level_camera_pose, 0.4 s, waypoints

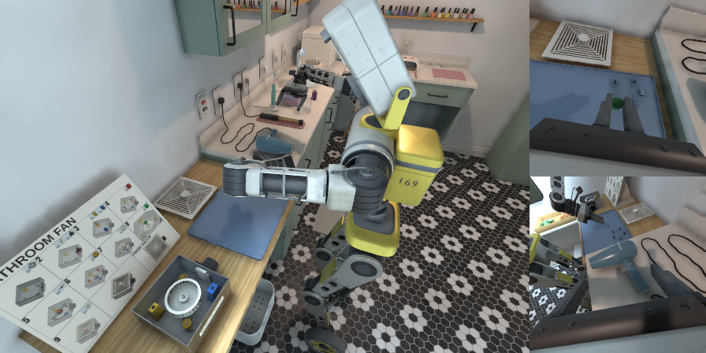R 117 533 1193, -44 57 -69, -85 0 53, 110. L -66 670 780, -67 64 38, 49 0 87, 19. Base. Camera 773, 0 64 76, 100 0 0
R529633548456557431415500553110 L483667445433564538549500587019 B500500500

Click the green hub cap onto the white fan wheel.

L471666411425564514519500598000
